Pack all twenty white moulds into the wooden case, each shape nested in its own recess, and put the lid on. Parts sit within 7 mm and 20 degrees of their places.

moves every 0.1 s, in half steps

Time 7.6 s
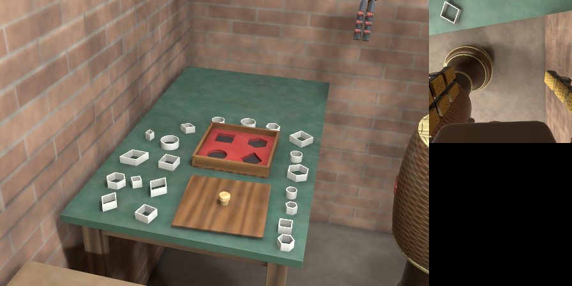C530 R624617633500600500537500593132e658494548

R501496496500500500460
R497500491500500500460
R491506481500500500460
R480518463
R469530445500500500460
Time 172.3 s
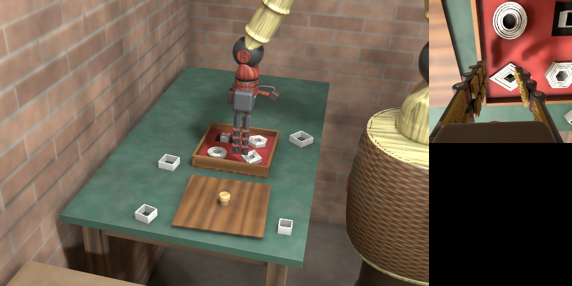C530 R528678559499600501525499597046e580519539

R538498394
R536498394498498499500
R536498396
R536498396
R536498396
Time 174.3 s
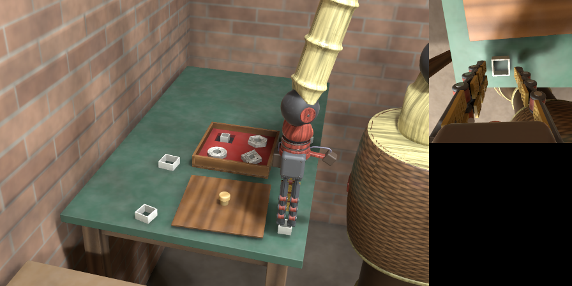C530 R551684490500600500522500598046e586517500

R499528502
R501524502
R504516501
R504506501
hold
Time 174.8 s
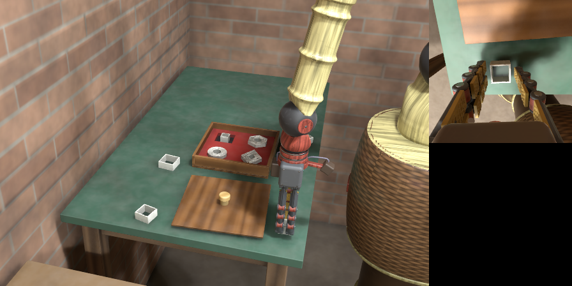C530 R551690490500600500522500598046e582521499

R502496501
R500496500500500500482
hold
hold
hold
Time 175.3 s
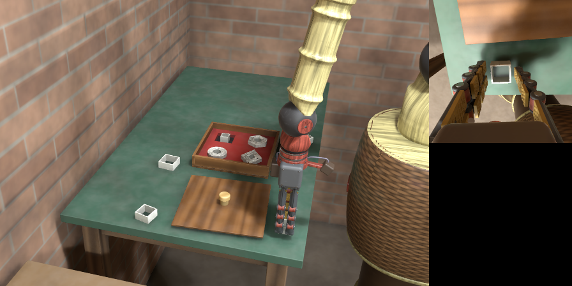C530 R551690490500600500522500598044e582521499

hold
hold
hold
R504498501500500500491
R504494501
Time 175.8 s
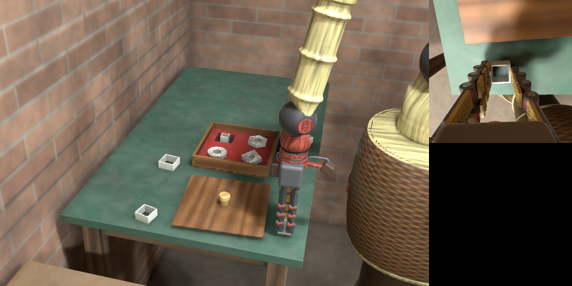C530 R551690490500600500522500598032e582521499

R502482501
R499466502
R498442514
R495428532
R483440564
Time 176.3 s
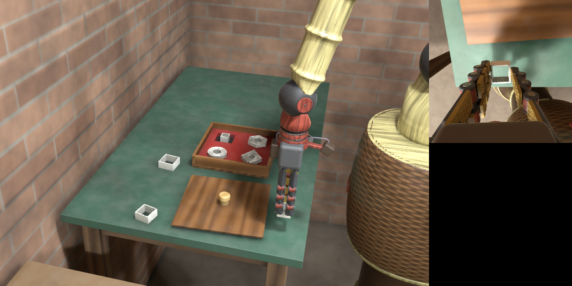C530 R550677494500600499522501598032e589513503

R474468594
R465488609502502501500
R465496611
R469498610
R471498610
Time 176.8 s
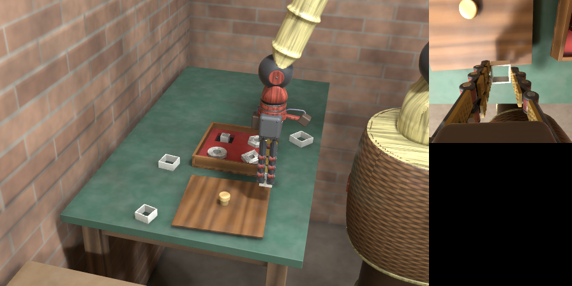C530 R540675522500600499523501597032e588512519

R469498610502502501500
R467498611
R469498612
R469498612504502499500
R469498612
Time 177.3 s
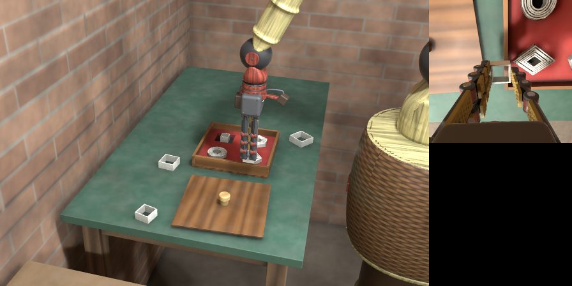C530 R531675552500600499524501597032e583516534

R469498612
R469498612
R469498612
R469502612502502501500
R467506609
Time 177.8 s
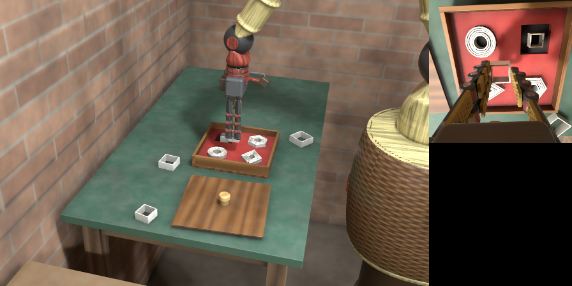C530 R523675578500600499525501597032e578522549

R473510596
R478512581
R485510558
R491508537
R495502517
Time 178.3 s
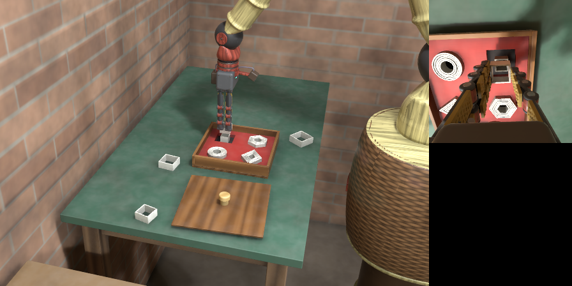C530 R516679598500600500525500597032e575529560

hold
hold
R502498499
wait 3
R501498498
hold
